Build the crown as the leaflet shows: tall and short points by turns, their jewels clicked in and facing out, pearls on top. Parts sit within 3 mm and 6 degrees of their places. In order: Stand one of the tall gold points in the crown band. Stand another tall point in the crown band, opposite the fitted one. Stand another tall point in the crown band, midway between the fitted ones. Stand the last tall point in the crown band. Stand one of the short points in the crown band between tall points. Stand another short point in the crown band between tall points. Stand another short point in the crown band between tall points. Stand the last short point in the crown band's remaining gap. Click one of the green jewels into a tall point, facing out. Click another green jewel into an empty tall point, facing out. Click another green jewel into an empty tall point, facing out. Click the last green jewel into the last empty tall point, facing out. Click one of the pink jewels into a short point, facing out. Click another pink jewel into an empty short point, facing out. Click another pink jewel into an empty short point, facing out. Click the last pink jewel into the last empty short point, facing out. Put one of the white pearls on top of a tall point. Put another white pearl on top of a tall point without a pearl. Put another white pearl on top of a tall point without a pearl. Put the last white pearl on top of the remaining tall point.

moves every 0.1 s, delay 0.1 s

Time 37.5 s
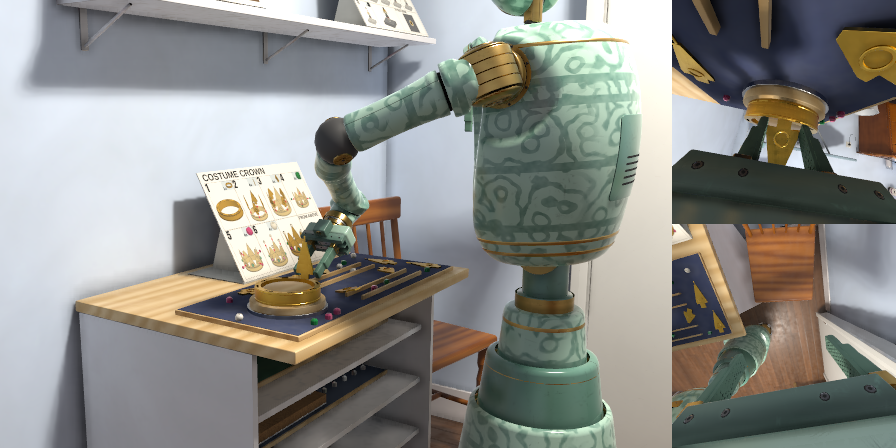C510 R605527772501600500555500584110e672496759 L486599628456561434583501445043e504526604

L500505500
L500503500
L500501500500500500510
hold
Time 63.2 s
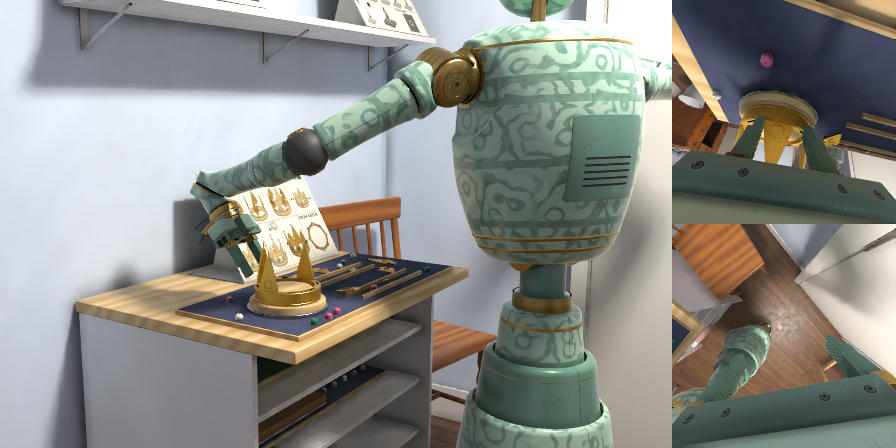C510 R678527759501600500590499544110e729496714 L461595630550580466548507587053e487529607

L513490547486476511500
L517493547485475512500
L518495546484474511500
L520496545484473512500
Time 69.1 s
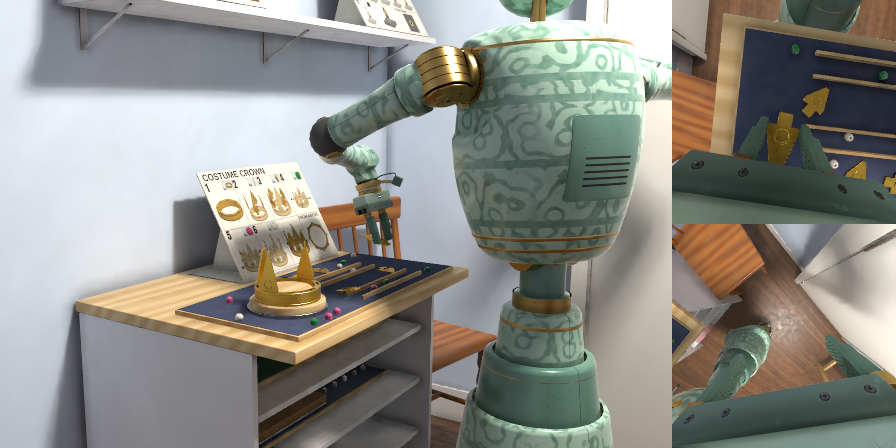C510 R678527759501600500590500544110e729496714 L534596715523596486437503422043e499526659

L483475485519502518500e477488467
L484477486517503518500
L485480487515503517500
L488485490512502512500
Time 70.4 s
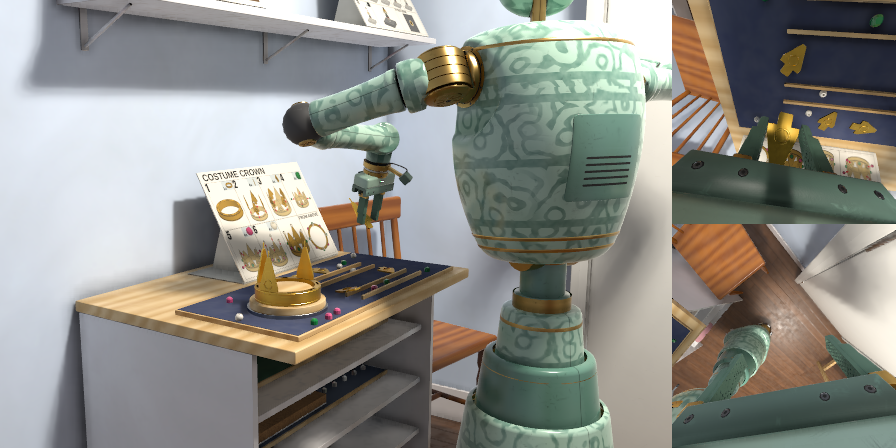C510 R677527759501600499590500544110e729496713 L523582705486596523432507427043e485518638

B474518521
B467523526
B462526530
B459528532
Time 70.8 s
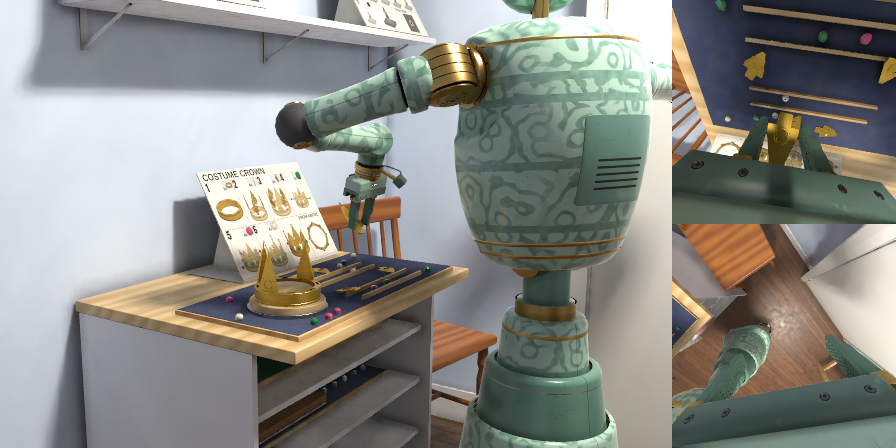C510 R666527747501600499586500551110e721496707 L515582683484596522437507422043e483518616

B457529534
B457530534
B458529533
B461527531
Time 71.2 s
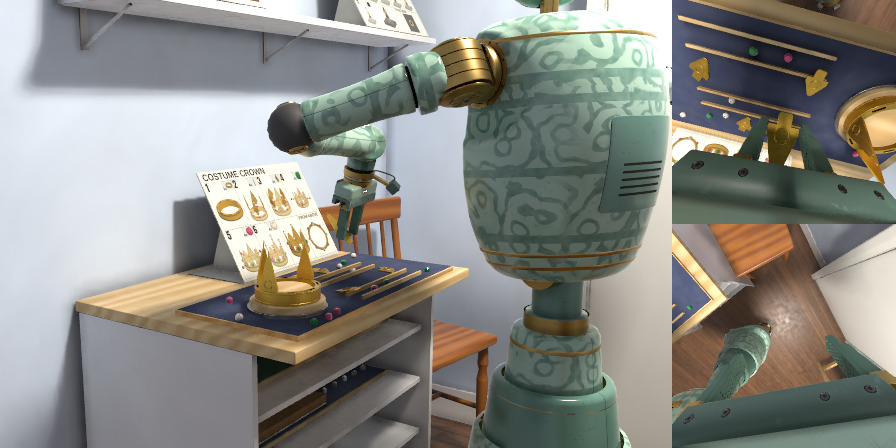C510 R651527728501600500581499559110e710496695 L508582649482596520445507416043e482518580

B466524528
B471520523
B478515517
B486510511
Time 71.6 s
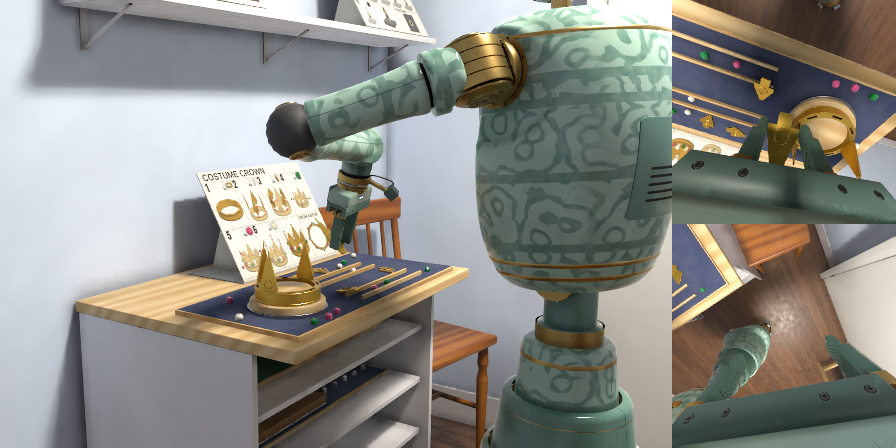C510 R641527713501600500576499565110e702496684 L504582623481596519452508412043e485518551

B494505505
hold
hold
hold
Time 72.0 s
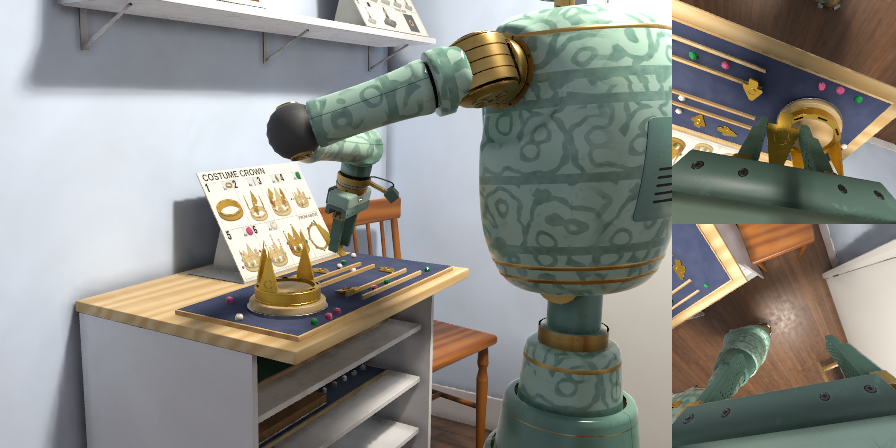C510 R639527711501600500575499566110e700496681 L504582619480596518454507412043e486518544

hold
hold
hold
L498500497502500503500
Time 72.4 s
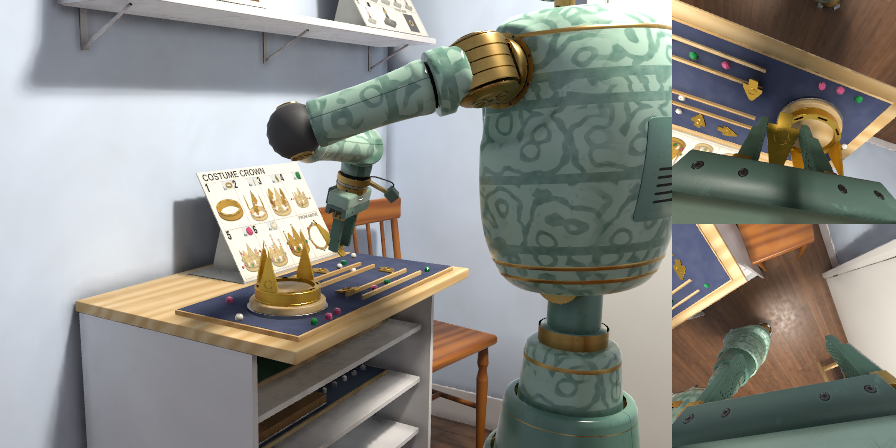C510 R639527711501600500575500566110e700496681 L504582619480596518453507412043e486518544

L496500493504501508500
L493501487507502514500
L489502483509502520500
L488503482511502523500
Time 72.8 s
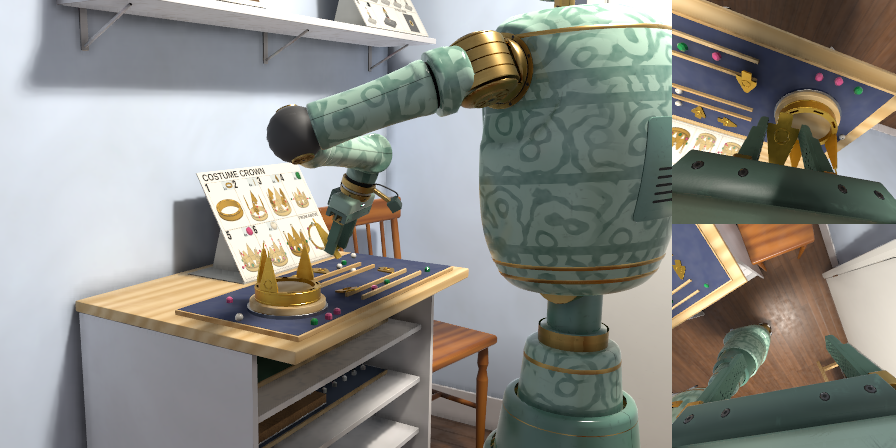C510 R639527711501600500575500566110e700496682 L501582615466590526451507413043e486519540

L488503482512502525500
L488503483512502524500
L489504484510501522500
L490508485508501519500e507511490
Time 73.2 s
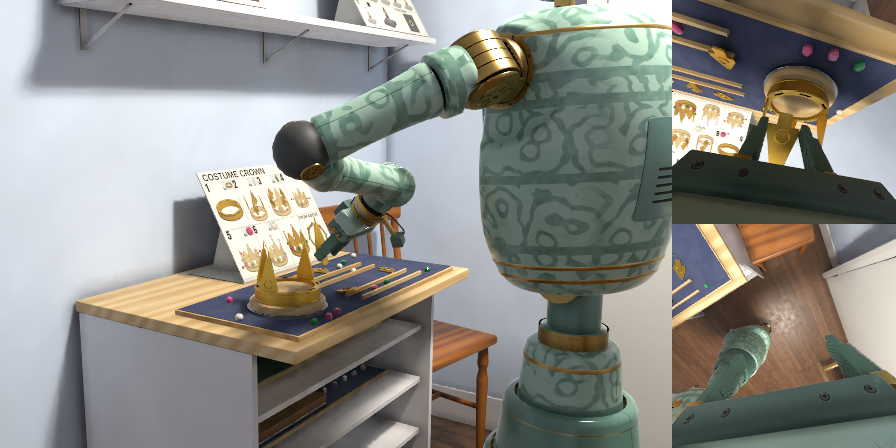C510 R639527711501600500575500566110e700496682 L496584608439567541447503415043e489525530

L491511489507501515500
L492515494505501509500
L494517498502500505500
L496514501
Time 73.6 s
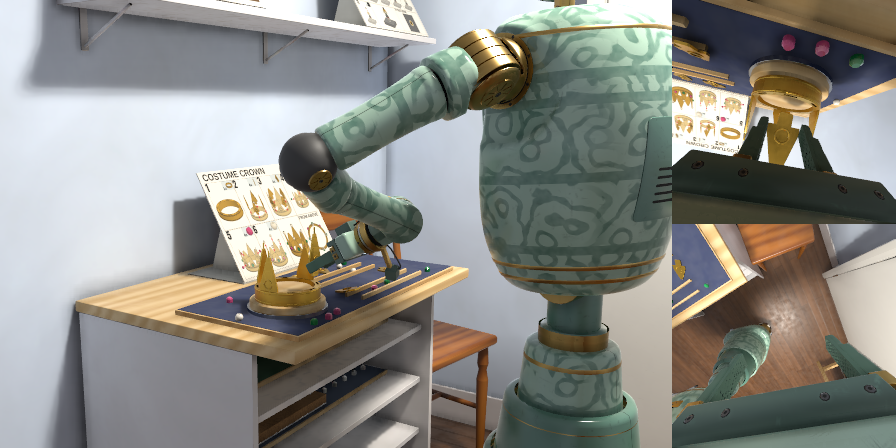C510 R639527711501600500575500566110e700496682 L492589604428551547445500416043e492529526

L498509501
L499504500
L500501500
hold
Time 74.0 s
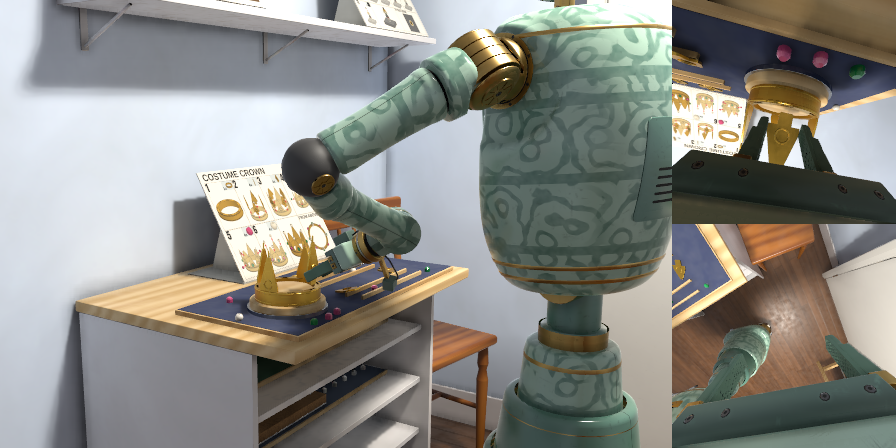C510 R639527711501600500575500566110e700496682 L491593604427550547446500416043e493532528

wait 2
L501500500
L501502500501500500500
L500504500
L500505500
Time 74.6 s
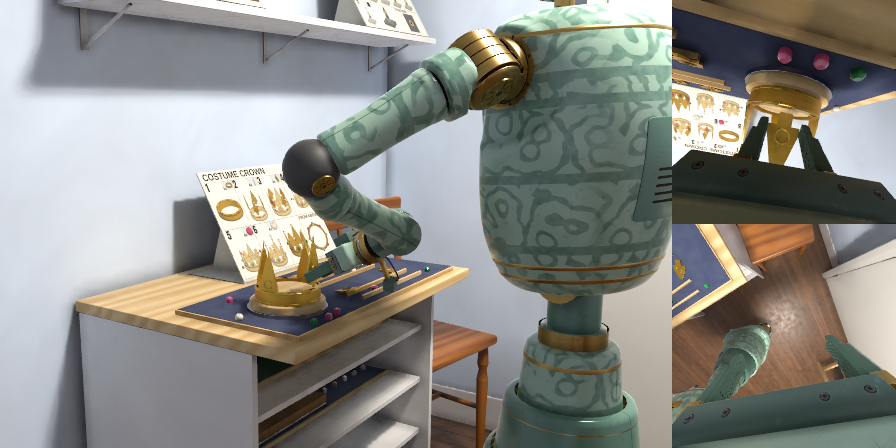C510 R639527711501600500575500566110e700496682 L491594605427550547446500416043e493532528

L500505500
L500505500
L501504499
L501503499
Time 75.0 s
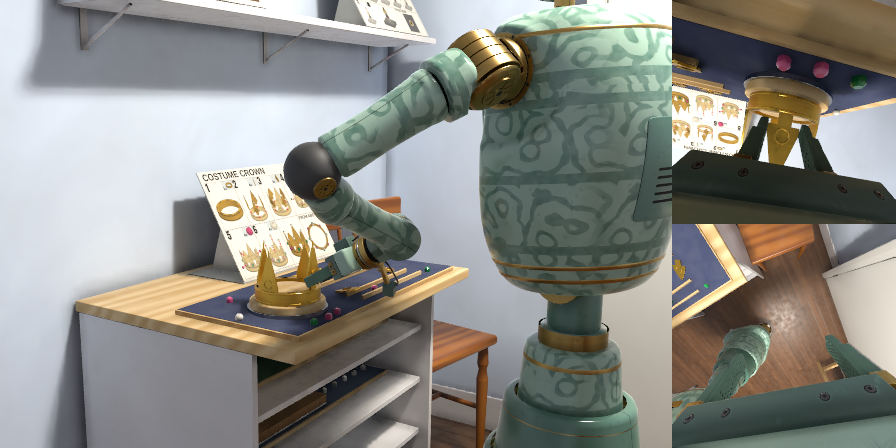C510 R639527711501600500575500566110e700496682 L491596605427550547446500416043e493533528

L501504500
hold
L500501500
hold
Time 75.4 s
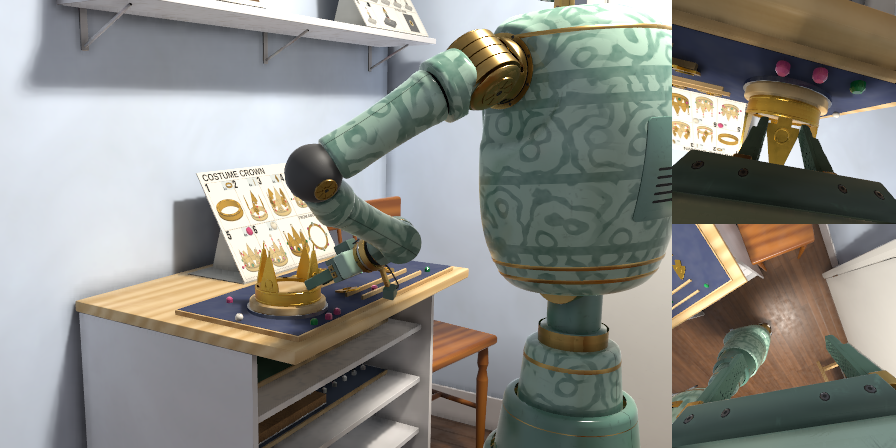C510 R639527711501600500575500566110e700496682 L492597605427550547446500416043e494534529

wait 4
L500499499
hold
hold
hold
L500503499
L500506499e499500504
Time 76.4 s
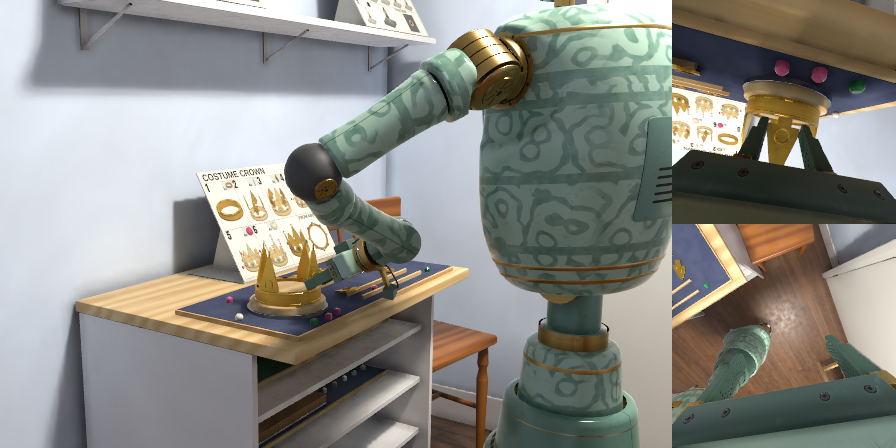C510 R639527711501600500575500566110e700496682 L491597605427550547446500416043e494534528

L501506500
L501505500
hold
L500501499500501500510
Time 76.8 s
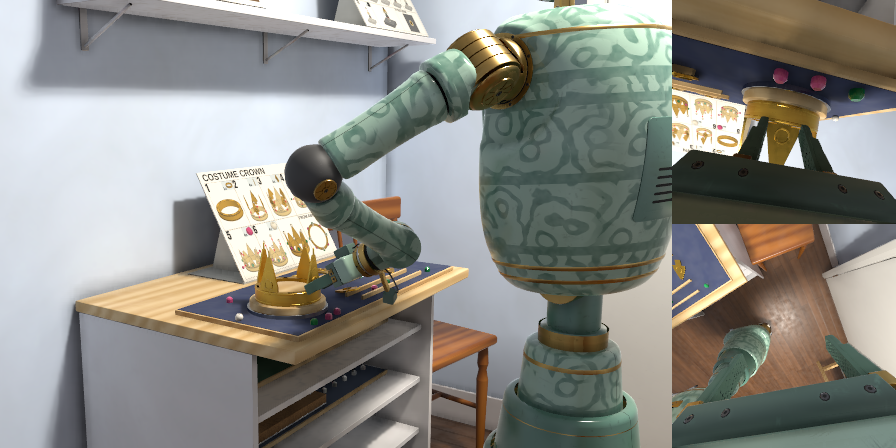C510 R639527711501600500575500566110e700496682 L492600605427550547446500416043e494534530

L500501499
L501499499
L507495496
L515491494498501501500
